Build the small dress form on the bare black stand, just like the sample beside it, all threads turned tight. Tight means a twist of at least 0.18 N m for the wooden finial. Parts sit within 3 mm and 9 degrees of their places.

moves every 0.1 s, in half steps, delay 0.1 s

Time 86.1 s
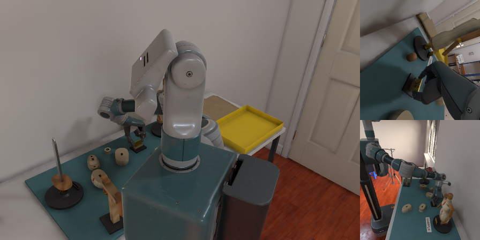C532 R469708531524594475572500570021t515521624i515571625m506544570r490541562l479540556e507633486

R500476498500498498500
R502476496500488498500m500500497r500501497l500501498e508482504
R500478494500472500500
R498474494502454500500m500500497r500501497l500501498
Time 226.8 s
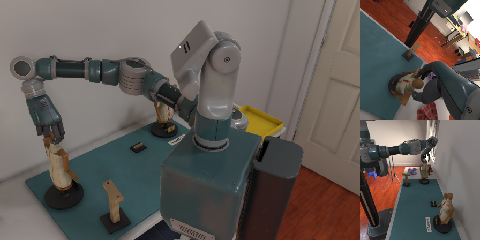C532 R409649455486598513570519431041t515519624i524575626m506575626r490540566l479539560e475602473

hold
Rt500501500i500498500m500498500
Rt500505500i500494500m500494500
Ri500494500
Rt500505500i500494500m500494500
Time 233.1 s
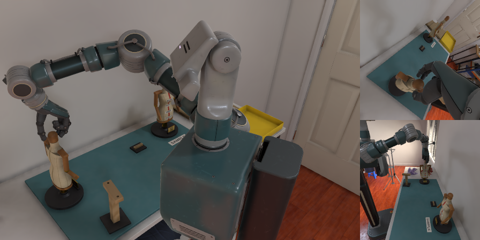C532 R409649455492598481543521588041t514519624i524575625m507574625r490540565l478538559e480577467

R498500496500382500500
R498500494500382500500
R500500494500382500500e547510555
R500500496500382500500
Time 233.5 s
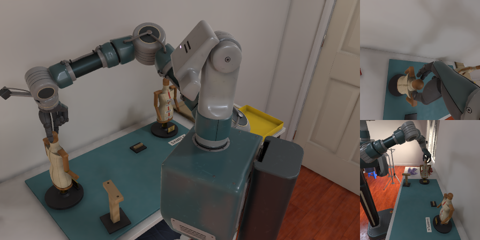C532 R409649454507598480471521593040t514519624i524575625m507574625r490540566l478539560e487576475

R502498494500380500500e545526553
R502500494500382500500
R502498494500388500500
R502500496500392500500e518548533
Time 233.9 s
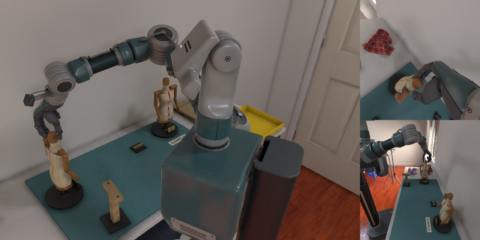C532 R409649454520598494407521529040t514519624i524575625m507574625r490540566l478539560e497584488

R500500496500394500500
R502500496500396500500
R504500496500394500500
R504500496500392500500
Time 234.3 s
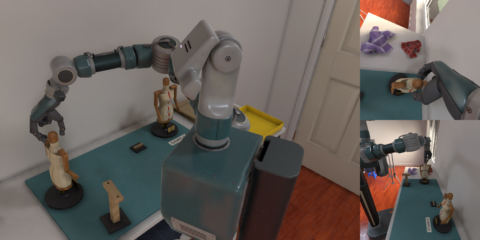C532 R409649455519598509412521456040t514519624i524575625m507574625r490540566l478539560e497594491

R502500496500388500500
R502500496500384500500e450536471
R504500496500382500500
R504500496500380500500e439514450
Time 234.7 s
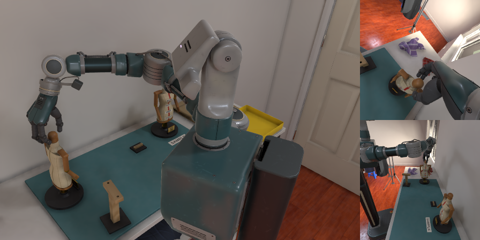C532 R409649455506598519472520406040t514519624i524575625m507574625r490540566l478539560e487602486

R504500498500380500500
R502498498500382500500
R502498498502400500500e451498447
R502500498502422500500
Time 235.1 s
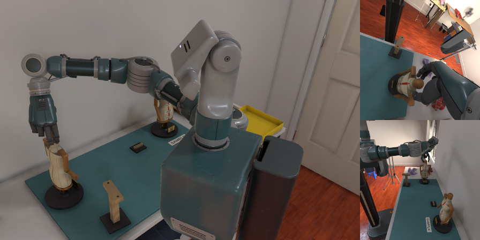C532 R409649455491598516543519412040t514519624i524575625m507574625r490540566l478539560e478603478

R502498500502454500500
R502498498502480498500
R502498498
hold
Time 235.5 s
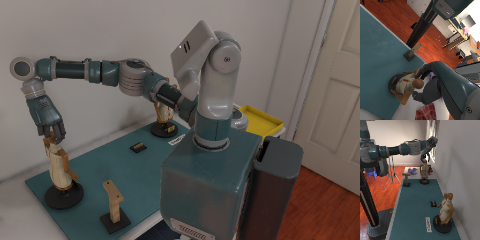C532 R409649455485598512574519435040t514519624i524575625m507574625r490540566l478539560e474603472

hold
Rt501504500i500496500m500496500
Rt501505500i500495500m500495500
Ri499495500m500495500
Rt500504500i499495500m500495500
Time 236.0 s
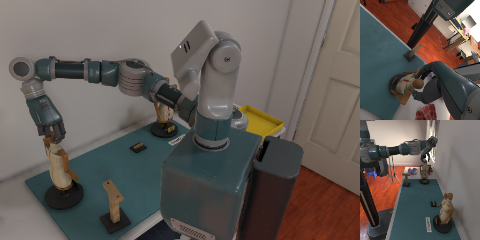C532 R409649455485598512573519435033t515523624i524571625m507571625r490540566l478539560e474603472

Rt500503500i500495500m499500500
Rt500503500i500497500m500501500
Rt500504500i500501500
Rt500504500i500501500
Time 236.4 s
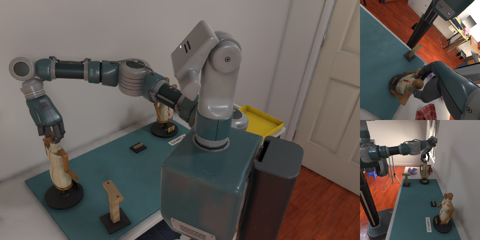C532 R409649455485598512573519435028t515526624i524568626m506571626r490540566l478539560e474603472

Rt500504500
Rt500502499i500495499m500497499
Rt500506498i499493498m499495498r500500497l501500497
hold
R502500496500508500500t500507498m500495499r500500497
R502498496500528500500t501508498i499495499r500500497l501501497
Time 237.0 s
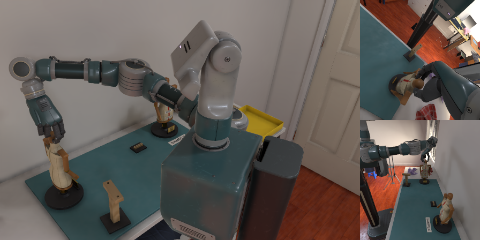C532 R409649455486598512573519435025t515528624i524567625m506569625r490540564l479539557e474603472

R502498496500556500500r500500497e515498521
R500500496502586500500
R500500496502608500500t501509498i499495499r500500497l500500498
R500500496502618502500i499494499l500500498e557498556
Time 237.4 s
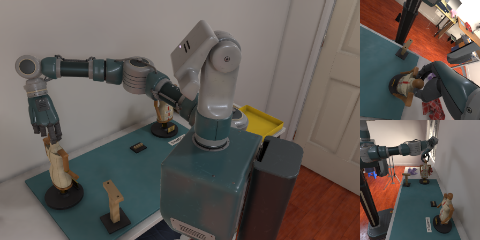C532 R409650455492598518544519412025t515528624i524567625m507569625r490540561l479540555e478603477

R498500498500622502500t501511498r500501497l500500498
R498498498500622502500m500495499l500501498e559480546
R498500498502620502500
R498500498502616500500t501510497r500501499
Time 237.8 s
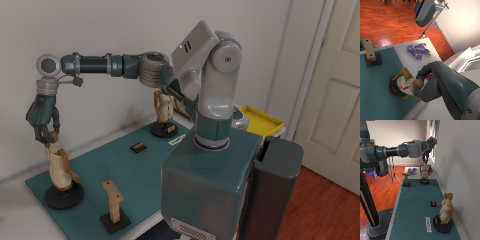C532 R409649455511598517452520414025t515529624i524567626m507569625r490541557l479541552e493599489

R498500500500612500500e535448510
R500500500500608502500
R500500500502606502500r499501499l500501499e513442489
R500500500502608500500
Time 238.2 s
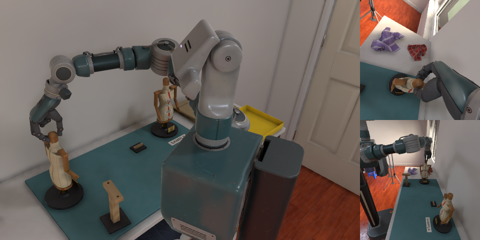C532 R409649454520598505406520474025t515528624i524567626m507569625r490541557l479541551e498588490

R500500500500610500500e486448467
R502500500500612500500
R502500500500616500500
R502500500502620500500e453468445
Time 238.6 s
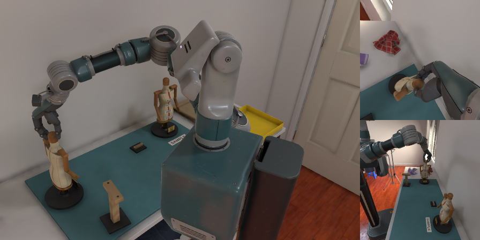C532 R409650454518598489416521549025t515528624i524567625m507569625r490542556l478542551e494578482

R502500500502622500500
R502500500500622500500e446488438
R504500500500622500500
R504498498500620500500
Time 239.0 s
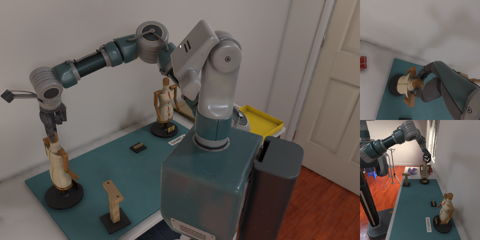C532 R409650454506598480474521594025t515528624i524566625m507568625r490542556l478542551e486575473

R504500498500620500500
R504500496500620500500
R504498496500620500500
R504498496500602500500e469528476
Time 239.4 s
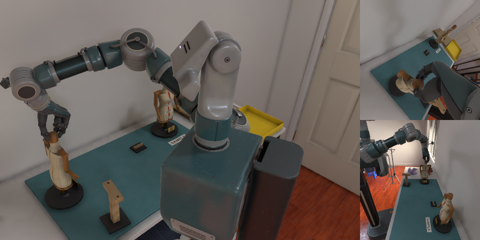C532 R409650455488598484565520574025t515528624i524566625m507568625r490542556l478542551e475581464

R502500496502572500500
R502500494502548500500t503512498m500496499r500501500e486496473
R502498496500530500500e490478465
R500498496500514502500
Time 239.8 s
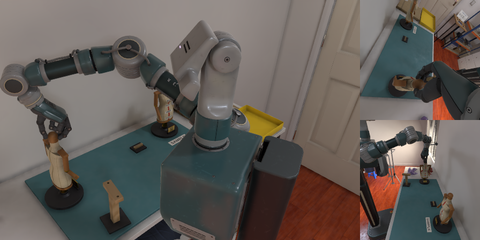C532 R409650455482598492591519536025t515528624i524566625m507568625r490542556l478542551e473581460

hold
R502500498
R502500498500500500500
hold
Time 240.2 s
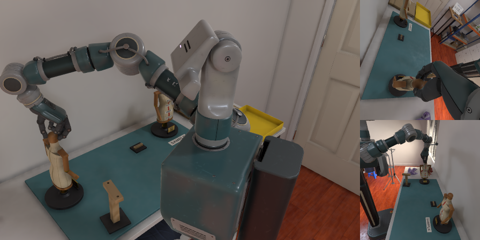C532 R409650455481598493593520530025t516528625i524567626m507569625r490543556l478542551e473579458

hold
Rt501505498i499497499m500498499
Rt500499500i500499500m500499500
Ri500501500m500501500
Rt500499500i500502500m500502500
Rt500499500i500503500m500503500
Rt500498500i500503500m500503500
Rt500493500i500506500m500506500r500499502l500498503
Rm500503500r500498506
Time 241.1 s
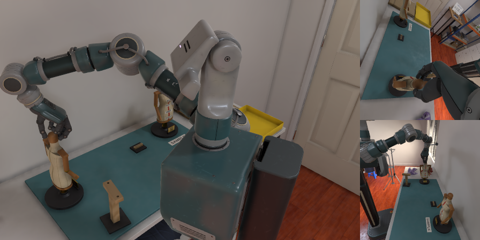C532 R409650455481598493593520530030t515526625i524570626m507572626r490543556l478542551e473579458

Rr500499505l501498506
Rr500499503l500500504
Rr500500502l500500503
Rr500500502l500500502
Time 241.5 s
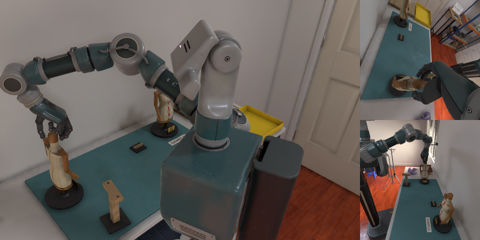C532 R409650455481598493593520530041t515519625i524575626m507575626r490541561l478540556e473579458

R500498498500488500500r500500502
R500498498500466500500r500500502l501500502e503506510
R500498498500438502500r500500502
R500500498500408500500r500500502e520494527
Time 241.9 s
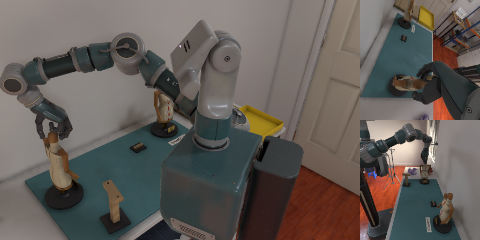C532 R408650455483598490587520545041t515519625i524575626m507575626r490541564l478540558e474578460

R500498498500390500500l500499501
R500500496500384500500r500499501e533506552
R498498496500384500500
R498500498500382500500
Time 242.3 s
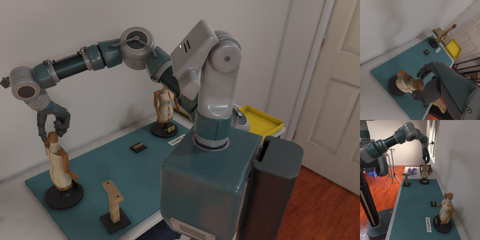C532 R409650454495598479529522593041t515519625i524575626m507575626r490540566l478539560e481578470

R498498496502382500500
R500500494502382500500e547506551
R500500494500384500500
R502500494500384500500e545524551
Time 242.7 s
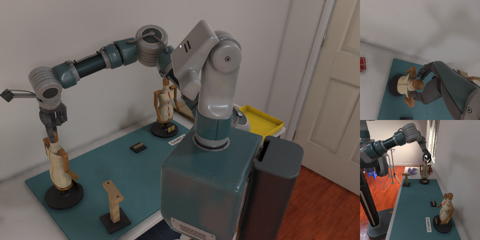C532 R409650454512598482448521583041t515519625i524575626m507575626r490540566l478539560e491579480

R502500496500384500500
R502500496500386500500e533538542
R502500496500390500500
R500498494500396500500
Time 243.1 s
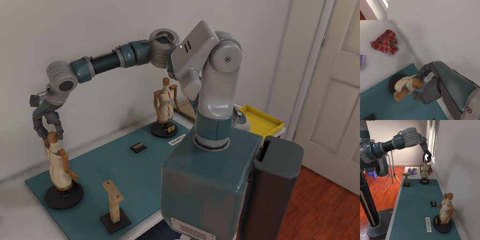C532 R409650454521598496404521517041t515519625i524575626m507575626r490540566l478539560e498587489

R502500496500400500500e499540514
R502500496500398500500
R504500496500394500500e478542499
R504500496500388500500
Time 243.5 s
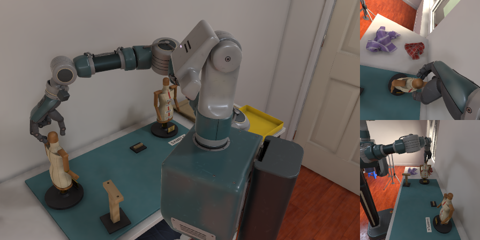C532 R409650455518598509413520456041t515519625i524575626m507575626r490540566l478539560e497593491

R502500496500384500500
R502500496500382500500e446530465
R504500496500382500500
R504498496500382500500
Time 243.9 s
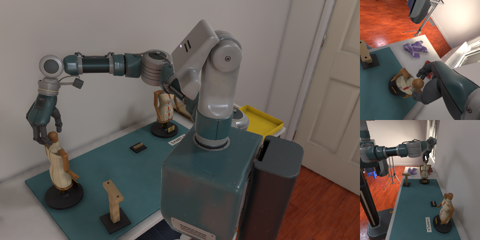C532 R409650455503598519483519403041t515519625i524575626m507575626r490540566l478539560e486602485

R504500498500384500500e438506442
R502498500502402500500
R502498498502426500500
R504498498502458500500
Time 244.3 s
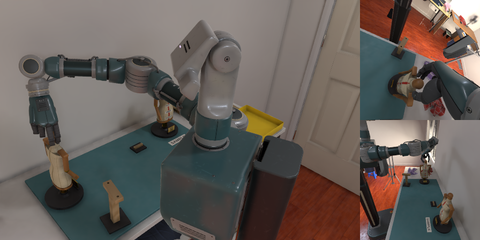C532 R409650455488598515554519418041t515519625i524575626m507575626r490540566l478539560e476602475

R502500498502484500500
hold
hold
hold
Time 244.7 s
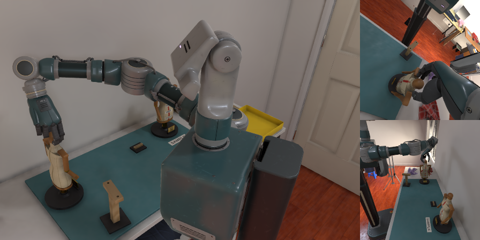C532 R409650455487598514564519426041t515519625i524575626m507575626r490540566l478539560e476602474

Rt500505500i500495500m500495500
R502498498i500494500
Rt500505500i500494500m500494500
Rt500505500i500494500m500494500
Rt500504500i500494500m500494500
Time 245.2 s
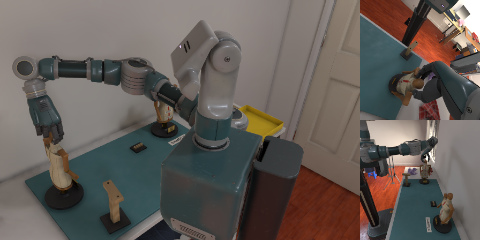C532 R409650455487598514564520426030t515524625i524569626m507570626r490540566l478539560e476602474

Rt500504500i500498500m500500499
Rt500502500
Rt500504499i499496499m500496499
Rt500508498i499493498m499492498r500501498l501501498
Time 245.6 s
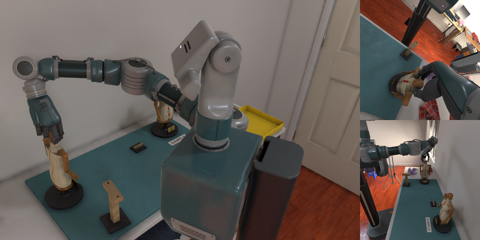C532 R409650455487598514564520426027t515527625i524567626m507570625r490540566l478539560e476602474

Rr500500497
R500500496500508500500t500508498i499493498l501501497
R498500496500530500500t501509497r500500497
R498500496500558500500t501511497i499493498m500493498r500500497l500500498e519498521
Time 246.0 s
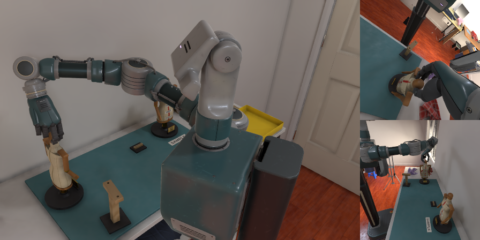C532 R409650455488598515557519420024t515528624i525566626m506568625r490540563l479540557e476603475

R498500496502588500500t501510497l500500498
R498500498502608500500r500500497l500500498
R498500498500616502500l500501498e559494554
R498500498500618502500
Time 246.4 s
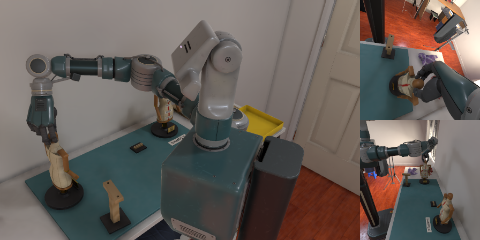C532 R409650455500598520502520402023t515528624i525566625m506567625r490540560l479540555e482602482

R498500498500620502500r500501497l500501498e558472540
R498500498500618502500
R498500500500614502500e539456516
R498500500500610502500i498494499r500501499l500501498e532442504
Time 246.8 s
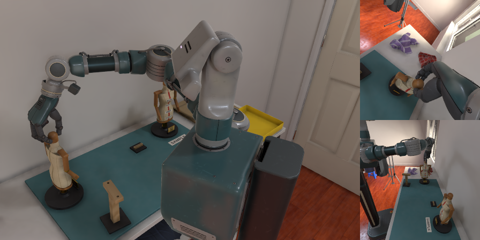C532 R409650455515598513428520434023t515528624i525565625m506567625r490541557l478541552e494597490

R500498500500606502500
R500498500500604500500
R500500500500604500500r499501499e492446471
R500500500502606500500
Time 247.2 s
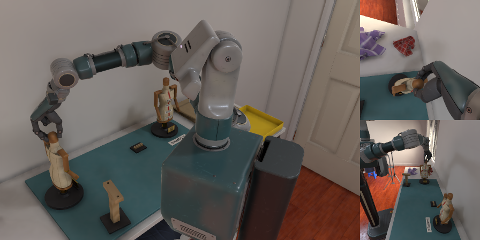C532 R409650454521598497403521511024t515527624i524565626m506566625r490542556l478542551e497583487

R502498500502612500500
R502500500500616500500e461462447
R502500500500618500500
R502498498500618500500
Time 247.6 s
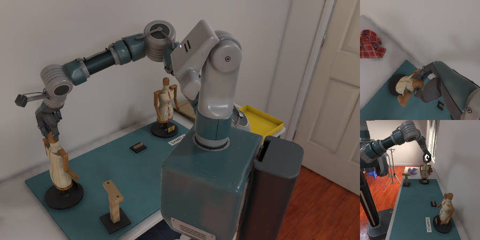C532 R409650454513598483442521579024t515527624i524565626m506566625r490542556l478542551e490574477

R502498498500618500500e450494441
R504498498500618500500
R502498496502618500500e450536467
R502498496500618500500
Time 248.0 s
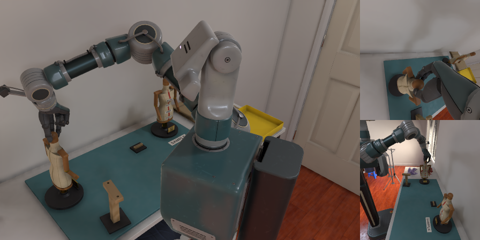C532 R409650455498598479511521597024t515527624i524565626m506566625r490542556l478542551e483573468

R504498498500618500500
R504498496500616500500
R502498494500598500500e474522474
R502498496500570502500e481506477
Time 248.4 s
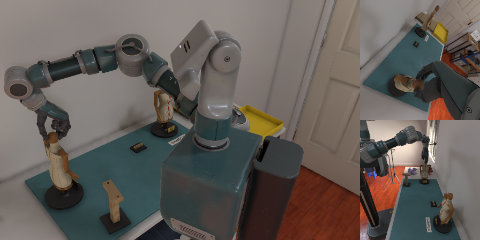C532 R409650455485598487580520556024t514527624i524565626m506567625r490542556l478542551e475582464

R500498496500546502500e488482463
R500498496500526502500
Re493490482
hold
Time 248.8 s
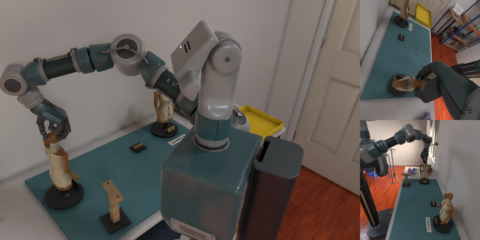C532 R409650455481598493593520530024t514528624i524565626m506567626r490542556l478542551e473579458

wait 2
Rt501505499i500497499m500496499
Rt500499500i500499500m500499500
Ri500501500m500501500
Rt500498500i500502500m500502500
Rt500498500i500502500m500502500
Rt500497500i500502500m500502500
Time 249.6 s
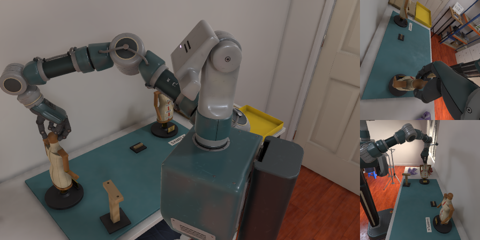C532 R408650455481598493593520530029t514526624i524568626m506570626r490542556l478542551e473579457

Rt500494500i499509499m500506499r500500503l500498503
Rt501495500i499507499r500499503l500499503
Rm500503499r500498507l501498506
Rt501498500r500499504l501500504
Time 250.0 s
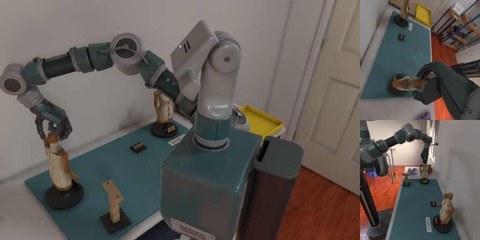C532 R408650455481598493593520531040t515520624i523575625m506575625r490541559l478540554e473579457

R502498498500488500500i500499500r500500504l500500503e498508504
R502498498500470500500r500500502l500500502e503510514
R502498498500442500500r500500502
R500498498500412500500r500500502
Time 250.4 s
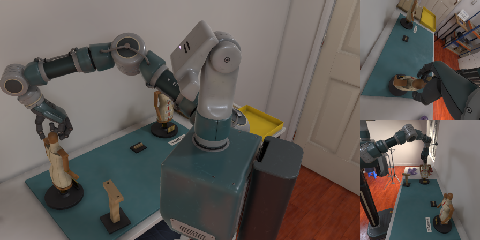C532 R408650455482598490587521544040t515519624i523574625m506575625r490541563l478540558e473579459

R500498496500394500500l501500501e524492534
R500500496500388500500e529508552
R498500498500388500500r500499501
R498500498502388500500l500499501
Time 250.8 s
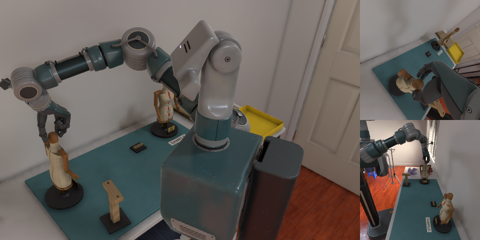C532 R409650455496598479523522595040t515519624i523574625m506575625r490541565l479540559e481578469

R498498496502386500500
R500498494500386500500
R500500494500388500500e547512551
R502500496500388500500l501500500
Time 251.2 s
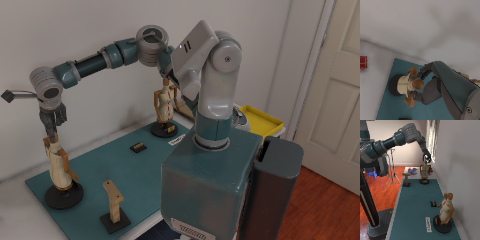C532 R409650454512598482445521581040t515519624i523574625m506575625r490540566l478539560e490579480

R502500494500386500500e541528549
R502500494500386500500
R502500494500390500500
R502500496500394500500e516546529
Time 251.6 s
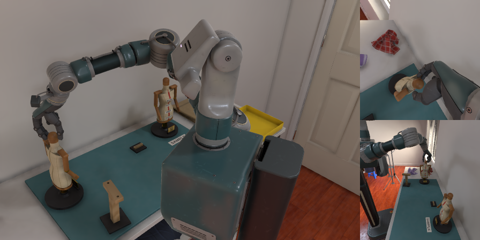C532 R409650454521598496403521515040t515519624i523574625m506575625r490540566l479539559e497586489

R502500496500396500500e505538516
R502498496500398500500
R502498496500398500500e486542503
R502500498500394500500
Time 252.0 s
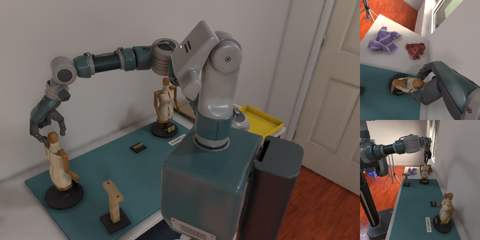C532 R409650455517598511418520446040t515519624i523574625m506575625r490540566l479539559e496594491

R502500496500390500500
R504500496500386500500e448534471
R504500496500384500500
R504500498500386500500e439516452
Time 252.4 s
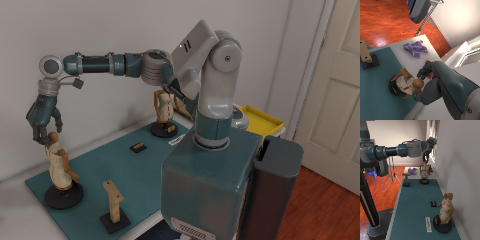C532 R409650455504598519483520403040t515519624i523574625m506575625r490540566l479539559e487601486

R502500498500392500500
R502498498500412500500
R502498498502436500500
R504498498502466500500
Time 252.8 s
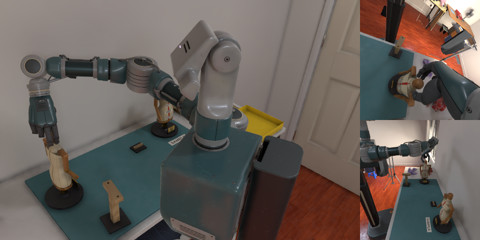C532 R409650455491598517544519412040t515519624i523574625m506575625r490540566l479539559e478603478

hold
R502500498500498500500
hold
hold
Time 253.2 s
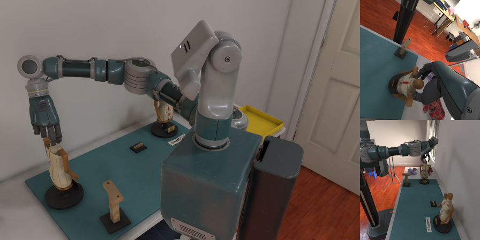C532 R409650455490598516549519415040t515519624i523574625m506575625r490540566l479539559e478603477

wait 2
Rt500504500i500496500m500496500
hold
Ri500496500m500496500
Rt500503500i500496500m500496500
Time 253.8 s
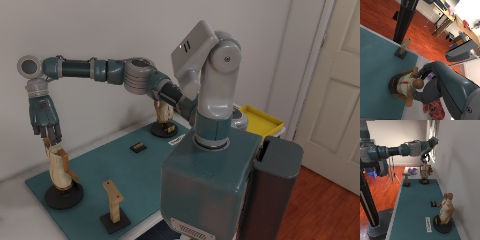C532 R409650455490598516549519415035t515522624i523571625m506572625r490540566l479539559e478603477

Rt500503500i500496500m500496500
Ri500496500m500496500
Rt500503500i500501500m500501500
Rt500503500
